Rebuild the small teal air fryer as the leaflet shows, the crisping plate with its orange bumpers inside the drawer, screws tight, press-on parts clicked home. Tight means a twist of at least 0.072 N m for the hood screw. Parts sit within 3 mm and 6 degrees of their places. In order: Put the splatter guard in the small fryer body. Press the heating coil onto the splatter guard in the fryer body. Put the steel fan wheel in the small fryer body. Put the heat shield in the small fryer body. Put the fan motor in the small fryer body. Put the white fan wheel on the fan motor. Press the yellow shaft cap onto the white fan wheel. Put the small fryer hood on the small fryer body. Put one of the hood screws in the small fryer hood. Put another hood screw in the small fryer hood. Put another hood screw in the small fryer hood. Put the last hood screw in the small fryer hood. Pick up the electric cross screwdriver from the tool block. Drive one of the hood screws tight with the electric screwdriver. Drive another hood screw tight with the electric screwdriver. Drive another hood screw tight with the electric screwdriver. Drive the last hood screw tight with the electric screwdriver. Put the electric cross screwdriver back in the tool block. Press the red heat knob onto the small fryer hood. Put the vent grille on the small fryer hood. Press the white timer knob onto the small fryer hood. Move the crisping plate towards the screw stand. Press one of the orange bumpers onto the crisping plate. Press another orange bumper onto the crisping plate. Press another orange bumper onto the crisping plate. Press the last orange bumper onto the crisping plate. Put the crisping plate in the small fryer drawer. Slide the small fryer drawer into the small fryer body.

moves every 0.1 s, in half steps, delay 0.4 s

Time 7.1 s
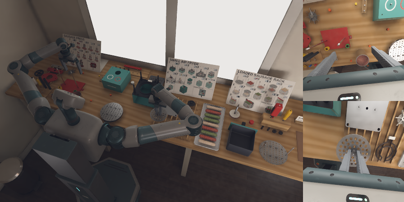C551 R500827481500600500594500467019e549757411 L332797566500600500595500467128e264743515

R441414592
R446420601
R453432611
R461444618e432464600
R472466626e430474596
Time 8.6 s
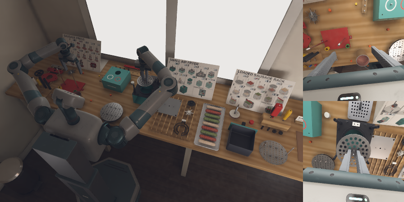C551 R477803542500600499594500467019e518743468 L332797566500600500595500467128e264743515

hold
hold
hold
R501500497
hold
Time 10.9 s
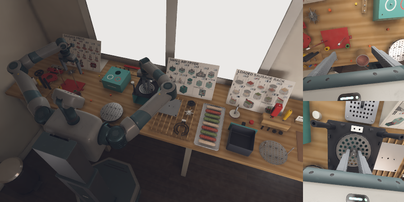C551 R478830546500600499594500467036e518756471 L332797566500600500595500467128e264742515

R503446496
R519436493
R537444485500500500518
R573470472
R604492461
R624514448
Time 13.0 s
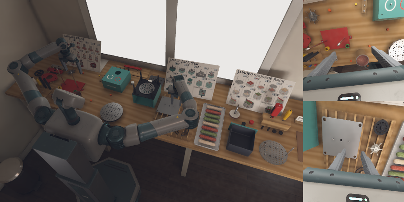C551 R538837504500600500594500467054e547762419 L332797566500600500595500467128e264743515

R517516453
hold
hold
R499498498
hold
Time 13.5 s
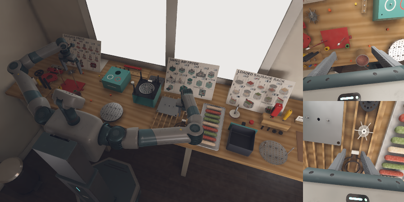C551 R550846482500600500594500467054e550766398 L332797565500600500595500467128e264743515

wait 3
R498496501
hold
hold
R497498499
hold
hold
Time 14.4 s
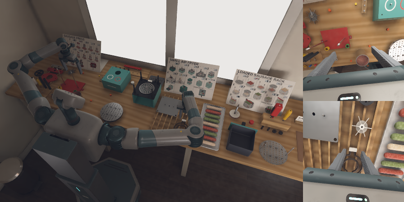C551 R551847480500600500594500467054e550766396 L332797566500600500595500467128e264743515

R497516499e501500506
R497534499502500499500e500502509
R497546499
R499544498
R499530498
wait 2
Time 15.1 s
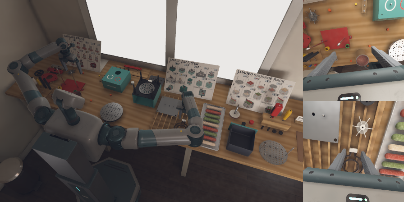C551 R551849480500600500594500467054e550766396 L332797566500600500595500467128e264743515

R497498499500500500460
R497498499500500500460
R497498499500500500461
hold
hold
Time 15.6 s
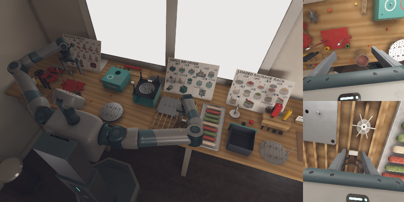C551 R551856480500600500594500467054e550768397 L332797566500600500595500467128e264742515

hold
R500472500
R498446501
R496422504
R488418511
R473416531
R456418551
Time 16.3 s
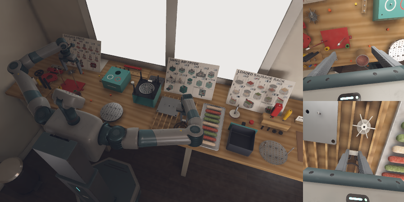C551 R551854480500600500594500467031e550768397 L332797566500600500595500467128e264742515

R441416570
R434414578e490462586
R431412584
R431414584
R429416585
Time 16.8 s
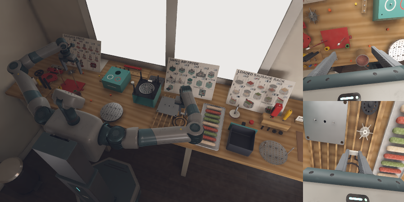C551 R548839485500600501594500467031e550764399 L332797566500600500595500467128e264742515

R430418587
R426422589
R426422589
R424426590
R424428593
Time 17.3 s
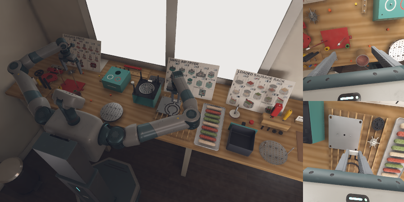C551 R532820504500600500594500467031e547756418 L332797566500600500595500467128e264743515

R424434594e440460607
R423438595e433460606
R422446598e425464608
R418452600502498499500e417470607
R417464602e410480606
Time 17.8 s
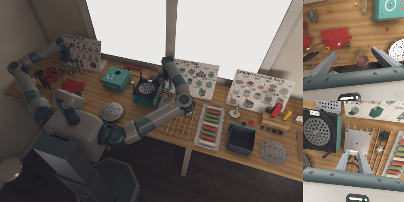C551 R519806521500600500594500467031e539748439 L332797566500600500595500467128e264743515

R416478603e403488605
R420504599e403502601
R425528592
R438558576
R452582560
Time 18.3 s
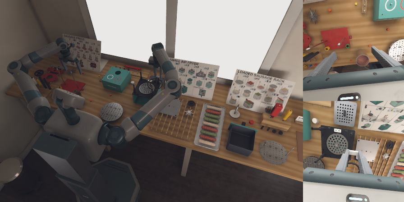C551 R501795545500600500595500468031e524741461 L332797566500600500595500467128e264742515

R469604540
R481614525
R490600512
R495576503
R499544498
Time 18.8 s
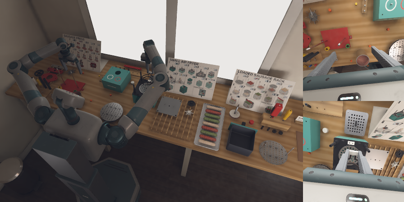C551 R487804563500600500595500468031e507744478 L332797566500600500595500467128e264742515

hold
hold
hold
hold
hold
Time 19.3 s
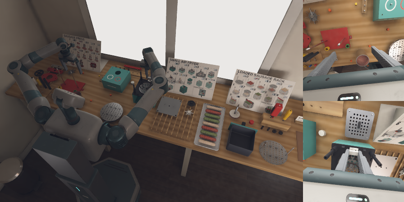C551 R485822565500600500595500468031e505754482 L332797566500600500595500467128e264742515

hold
R504498494
hold
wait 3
R499510498
R498522496
